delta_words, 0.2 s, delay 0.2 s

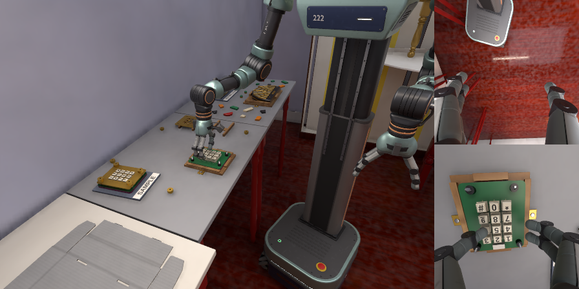R -78 567 858, -3 100 -7, -42 -8 -90, 60, tips 0 -40 139, 12 37 138, -12 38 139. L 461 506 591, 0 100 0, 86 0 -51, 126, tips 0 75 145, 12 -74 147, -12 -74 147. Base. Camera 621, -3 53 85, 100 6 0

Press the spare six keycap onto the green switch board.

R left 1 down 25 away 3 tipaway 0 close 1t500500498i500500500m500501500 L right 3 up 1 away 2 tipaway 0 B500500500
